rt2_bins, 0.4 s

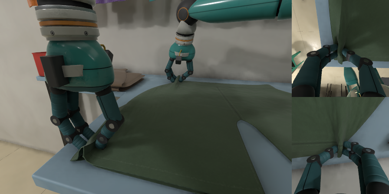R 705 -222 800, 33 -7 -94, 42 91 8, 11, tips 0 -15 146, 12 15 147, -12 11 147. L 372 44 798, 1 -1 -100, -41 -91 1, 10, tips 0 13 146, 12 -14 147, -12 -14 147. Base. Head -8 23. Camera 186 -13 944, 91 -14 -39, -15 -99 0

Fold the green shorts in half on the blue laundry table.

0 128 128 128 128 128 128 255 128 132 128 128 130 128 128 123 128 128 128 128 128 128 128 255 128 130 128 128 130 128 128 132 128 128 128 128 128 128
